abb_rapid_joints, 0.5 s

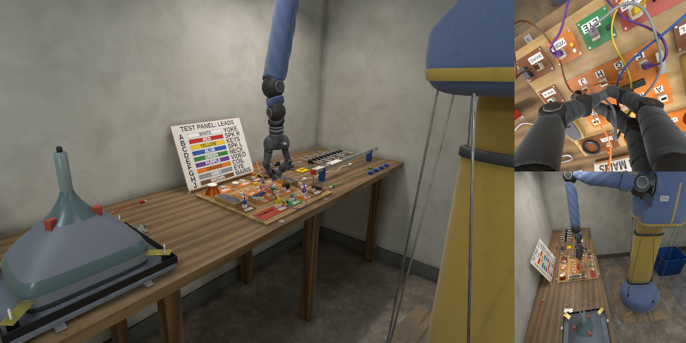R joints 32 103 -110 109 -17 -9 108, 77 -783 826, -7 -3 -100, 93 -35 -6, 0, tips 0 -10 174, 15 18 179, -15 -1 173. Torso joints 922. Base. Camera 960 195 1232, -59 -75 -29, -78 62 0
MoveAbsJ [32.4,103.1,-110.3,108.6,-16.8,-9.5,108.1], vmax, fine, tool0;
g_MoveTo 0.0;
Set_thumb [0.0,-10.0,173.8];
Set_index [15.2,18.4,179.4];
Set_middle [-15.2,-0.7,173.2];
Set_torso [921.8];
Set_base [0.0,0.0,0.0];

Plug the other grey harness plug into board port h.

MoveAbsJ [32.1,101.5,-113.2,107.7,-11.2,-10.3,111.2], vmax, fine, tool0;
Set_thumb [0.0,11.2,162.3];
Set_index [15.2,-7.2,168.1];
Set_middle [-15.2,-10.8,168.1];
